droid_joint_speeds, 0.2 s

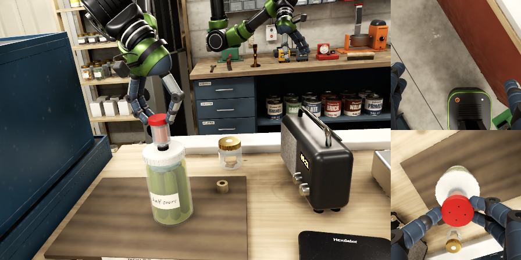R joints 50 29 89 36 -95 129, 502 -615 1157, 2 1 -100, -98 -21 -2, 34, tips 0 -25 144, 12 25 146, -12 26 146. L joints 7 -7 130 46 -105 89, 460 181 1133, 39 -3 -92, -9 -100 0, 126, tips 0 75 145, 12 -74 147, -12 -74 147. Torso joints 817. Base. Camera 948 -1011 1367, -61 69 -39, 77 63 -10

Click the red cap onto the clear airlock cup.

[0.00, 0.00, -0.07, 0.01, 0.05, -0.02, 0.85, 0.000, 0.000, 0.000, 0.000, 0.000, 0.000, 0.000, 0.000, 0.000, -0.01, 0.01, -0.01, 0.00, 0.00, 0.01, 0.00, 0.000, 0.000, 0.000, 0.000, 0.000, 0.000, 0.000, 0.000, 0.000, -0.001, 0.000, 0.000, 0.00]
